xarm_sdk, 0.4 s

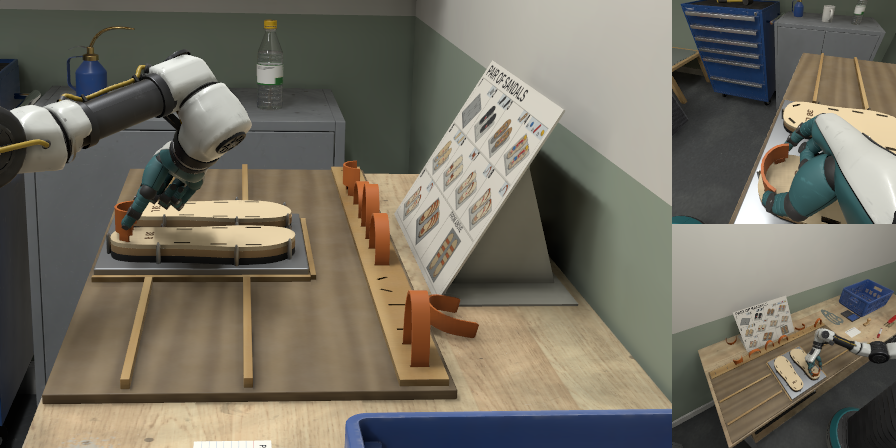R 578 -63 87, -42 37 -83, 67 74 -1, 35, tips 15 13 124, 15 82 125, 6 45 62, -10 43 56, -22 41 51. Base. Camera -273 -1318 525, 68 68 -29, 71 -70 3
arm.set_servo_cartesian([578.5, -62.8, 86.7, -179.6, -34.3, 137.6])
arm.set_gripper_position(313)
arm.move_thumb(15.5, 13.1, 124.4)
arm.move_index(15.2, 81.9, 125.4)
arm.move_middle(6.2, 45.0, 62.4)
arm.move_ring(-10.0, 43.3, 55.7)
arm.move_little(-21.6, 41.4, 51.3)
base.move(0.0, 0.0, 0.0)

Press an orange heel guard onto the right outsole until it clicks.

arm.set_servo_cartesian([578.8, -62.8, 82.6, -179.5, -34.3, 137.6])
arm.set_gripper_position(178)
arm.move_thumb(17.0, 36.3, 120.4)
arm.move_index(17.4, 58.1, 121.5)
arm.move_ring(-10.3, 42.7, 55.8)
arm.move_little(-21.2, 41.4, 51.3)
